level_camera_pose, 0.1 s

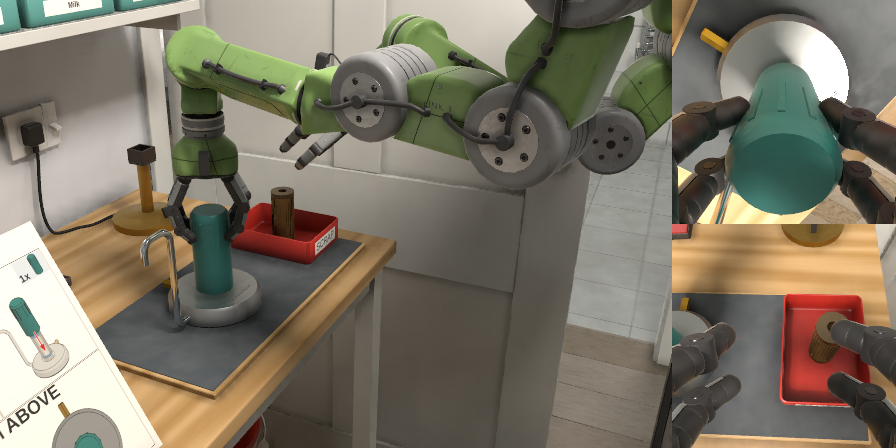R -50 367 1116, -66 71 26, 38 0 93, 56, tips 18 -36 147, 18 36 147, -18 36 146, -18 -37 146. L -185 450 976, 0 100 0, 99 0 13, 39, tips 19 27 145, 18 -28 146, -18 -27 146, -18 27 146. Base. Camera 592, 0 41 91, 100 -1 0
R488592529434571526538500593056t500500500i500500500m500500500r500500500 L454613494500600500599500513039t500500500i500500500m500500500r500500500 B500500500

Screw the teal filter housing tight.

Rr500499500 L453613494500600500599500513030t500501500i500500501m500500501r500500501
